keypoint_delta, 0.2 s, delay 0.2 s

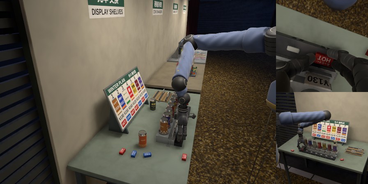R 268 747 1058, -1 100 -3, -8 -3 -100, 31, tips 0 -26 176, 15 20 176, -15 34 179. Base. Camera 797, -1 38 92, 100 1 0

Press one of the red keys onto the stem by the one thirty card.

R498499500501501505500501496t500498500i500501500m500502500 B500500500
